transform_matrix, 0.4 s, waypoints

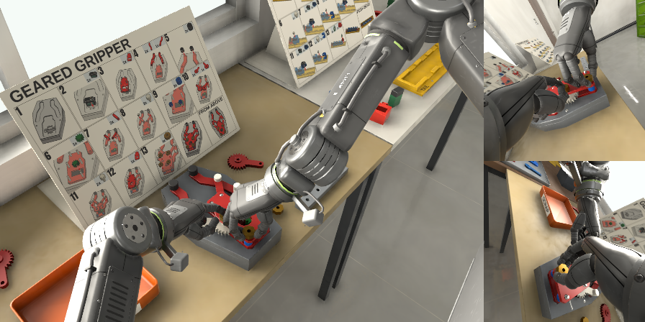R 435 -43 78, -2 -2 -100, 81 58 -3, 14, tips 14 26 104, 20 52 105, 5 54 105, -8 33 50, -18 34 45. L 495 2 66, -21 -26 -94, -20 95 -22, 0, tips 27 -65 79, 24 -92 102, 4 -33 53, -8 -32 49, -19 -32 46. Base. Camera 200 315 701, 40 -57 -72, -81 -59 1
right matrix: -0.580 0.815 -0.021 0.435 0.815 0.579 -0.023 -0.043 -0.007 -0.031 -1.000 0.078; gripper: 0.014; thumb: 0.014 0.026 0.104; index: 0.020 0.052 0.105; middle: 0.005 0.054 0.105; ring: -0.008 0.033 0.050; little: -0.018 0.034 0.045
left matrix: -0.958 -0.199 -0.208 0.495 -0.141 0.954 -0.264 0.002 0.251 -0.224 -0.942 0.066; gripper: 0.000; thumb: 0.027 -0.065 0.079; index: 0.024 -0.092 0.102; middle: 0.004 -0.033 0.053; ring: -0.008 -0.032 0.049; little: -0.019 -0.032 0.046
base: 0.000 0.000 0.000

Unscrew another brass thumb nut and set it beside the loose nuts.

right matrix: -0.973 0.231 -0.004 0.439 0.231 0.973 -0.005 -0.044 0.003 -0.006 -1.000 0.079; gripper: 0.001; thumb: 0.013 0.035 0.101; index: 0.019 0.048 0.104; middle: 0.005 0.049 0.103; ring: -0.008 0.034 0.049; little: -0.018 0.034 0.043
left matrix: -0.957 -0.202 -0.210 0.495 -0.147 0.957 -0.251 0.003 0.252 -0.209 -0.945 0.062; index: 0.021 -0.084 0.105; ring: -0.008 -0.032 0.050; little: -0.018 -0.032 0.046
